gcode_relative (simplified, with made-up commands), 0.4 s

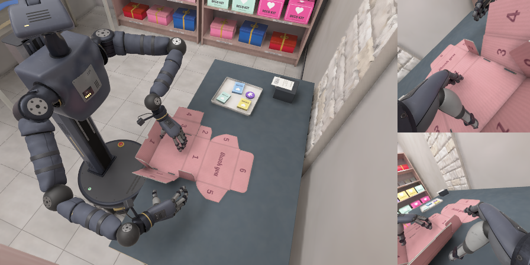R 597 -242 102, -25 83 -49, 91 37 17, 96, tips 15 -12 123, 21 105 125, 4 107 125, -12 108 121, -28 103 103. L 484 2 41, -3 -5 -100, -97 24 2, 96, tips 15 12 123, 21 -106 124, 4 -106 125, -13 -107 122, -28 -104 102. Base. Camera 834 -561 987, -21 57 -80, 93 36 1

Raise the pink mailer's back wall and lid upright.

T1 G91 G1 X18.6 Y29.7 Z-37.1 A7.5 B12.7 C1.0 S96.0
T2 G91 G1 X-1.3 Y-1.9 Z-21.2 A-0.1 B0.1 C3.5 S96.0
